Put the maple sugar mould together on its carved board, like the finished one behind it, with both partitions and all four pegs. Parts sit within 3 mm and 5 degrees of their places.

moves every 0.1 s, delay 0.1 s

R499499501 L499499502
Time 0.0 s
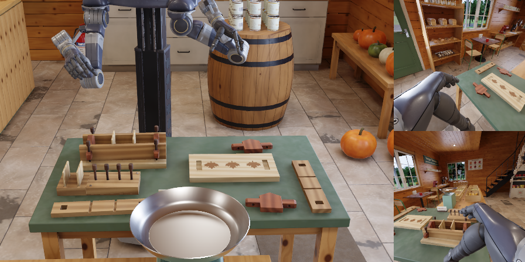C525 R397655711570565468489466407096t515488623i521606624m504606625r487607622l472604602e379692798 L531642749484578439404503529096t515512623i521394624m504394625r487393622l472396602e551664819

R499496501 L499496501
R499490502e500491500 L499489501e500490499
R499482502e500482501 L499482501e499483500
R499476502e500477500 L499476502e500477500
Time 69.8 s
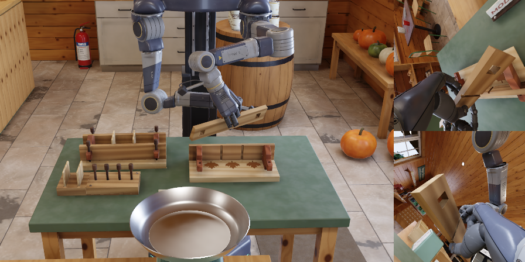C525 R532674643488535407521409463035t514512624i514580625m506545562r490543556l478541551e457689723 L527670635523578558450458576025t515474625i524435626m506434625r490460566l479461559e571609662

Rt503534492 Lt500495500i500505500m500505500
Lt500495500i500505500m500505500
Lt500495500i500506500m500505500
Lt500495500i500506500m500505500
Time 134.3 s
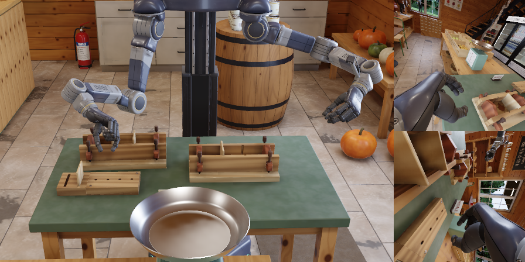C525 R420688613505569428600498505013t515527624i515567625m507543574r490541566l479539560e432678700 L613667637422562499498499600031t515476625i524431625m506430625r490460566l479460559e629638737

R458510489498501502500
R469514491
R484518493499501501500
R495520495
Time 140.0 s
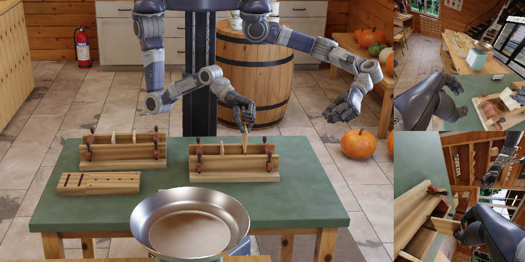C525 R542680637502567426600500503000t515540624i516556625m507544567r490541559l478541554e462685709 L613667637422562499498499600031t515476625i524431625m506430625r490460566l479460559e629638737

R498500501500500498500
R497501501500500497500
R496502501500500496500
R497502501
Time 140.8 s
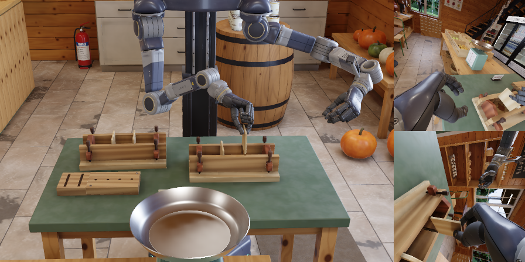C525 R542682637506567426600494503000t515540624i516556625m507544567r490541559l478541554e460686712 L613667637422562499498499600031t515476625i524431625m506430625r490460566l479460559e629638737

R499505501
R499505501
hold
hold
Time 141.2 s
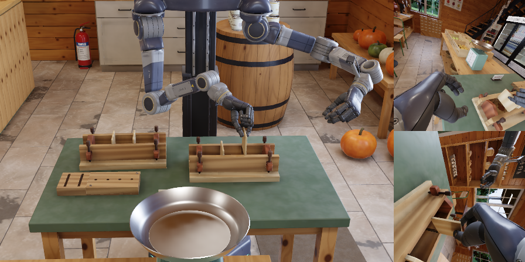C525 R542685637506567426600494503000t515540624i516556625m507544567r490541559l478541554e460686713 L613667637422562499498499600031t515476625i524431625m506430625r490460566l479460559e629638737

hold
R499506501
R499512501
R499515501
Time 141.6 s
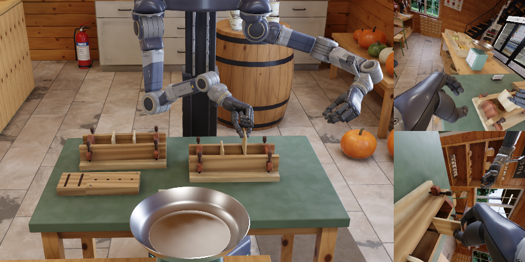C525 R542686637506567426600494503000t515540624i516556625m507544567r490541559l478541554e459687714 L613667637422562499498499600031t515476625i524431625m506430625r490460566l479460559e629638737

R499515501499500500500
R498515502
R498515502
R499514501
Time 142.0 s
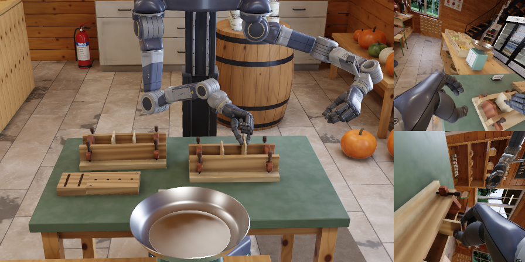C525 R542692637506567426600495503000t515540624i516556625m507544567r490541559l478541554e458687717 L613667637422562499498499600031t515476625i524431625m506430625r490460566l479460559e629638737

R499512501
R499507501
hold
hold
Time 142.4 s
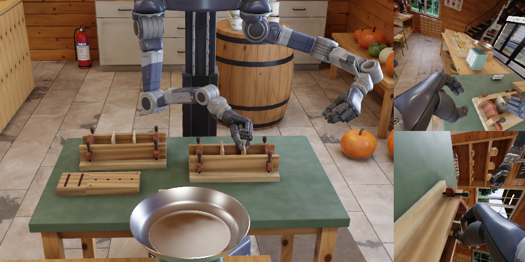C525 R542698637506566426600495503000t515539625i516557626m507544567r490541559l478541554e457688719 L613667637422562499498499600031t515476625i524431625m506430625r490460566l479460559e629638737

Rt501505499i501495499
R499499501t500502500i500498500
Rt500499500i500501500
Rt500498500i500502500
Rt500497499i499503499
R499497501t500496500i499504500
R499489503t500487500i499512500m500500502r500500502l500500502
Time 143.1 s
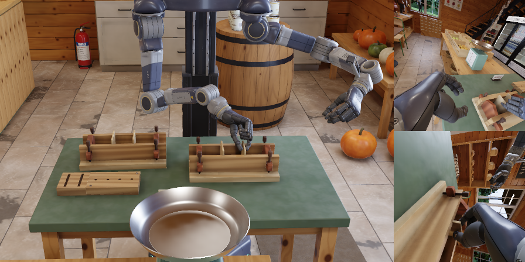C525 R542697637506567426600495503001t515536624i516560625m507544567r490541559l478541554e457688719 L613667637422562499498499600031t515476625i524431625m506430625r490460566l479460559e629638737

R499480505t500480500i499519500r500500503
R499472505t501476500i500523500m500500502r500500504l501498503
R499467505t500483500i500515500m500500502l501498503
R499462503m500500505r500500502l501499503
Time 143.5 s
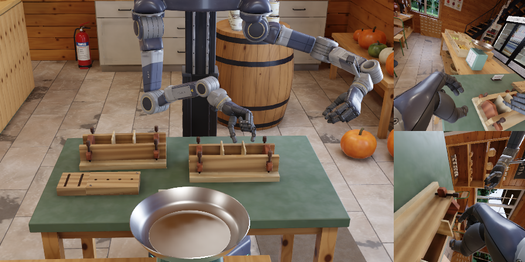C525 R541686639506566426600495503037t515511625i515584626m507544569r490541563l478539557e459687716 L613667637422562499498499600031t515476625i524431625m506430625r490460566l479460559e629638737

R499460501r500500502
R499466501
R499476501
R499487501r500499501
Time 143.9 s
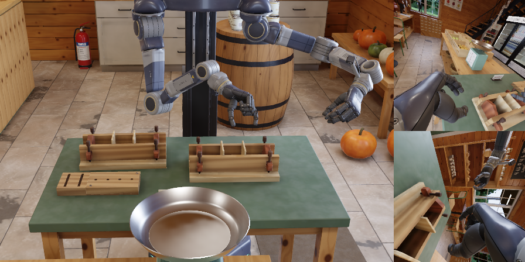C525 R542673639506566426600495503041t515508625i515585626m507544573r490541565l479539559e462685709 L613667637422562499498499600031t515476625i524431625m506430625r490460566l479460559e629638737

hold
hold
R498499501m500500501
hold
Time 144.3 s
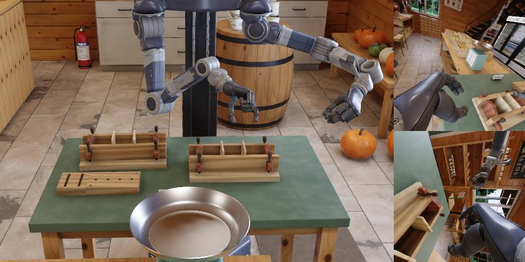C525 R541671639506567426600495503041t515508625i515585626m507544574r490540566l479539559e463684707 L613667637422562499498499600031t515476625i524431625m506430625r490460566l479460559e629638737

hold
hold
hold
hold
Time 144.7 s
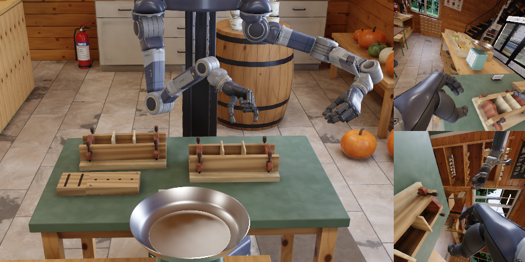C525 R541671639506567426600495503041t515508625i515585626m507544574r490540566l479539559e463684707 L613667637422562499498499600031t515476625i524431625m506430625r490460566l479460559e629638737

hold
hold
hold
hold
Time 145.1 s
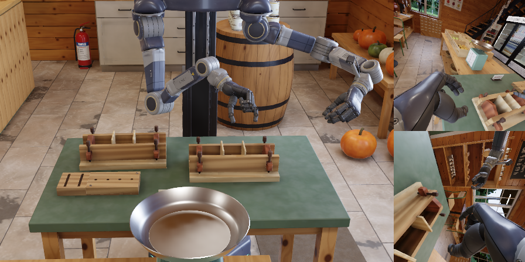C525 R541671639506567426600495503041t515508625i515585626m507544574r490540566l479539559e463684707 L613667637422562499498499600031t515476625i524431625m506430625r490460566l479460559e629638737

done
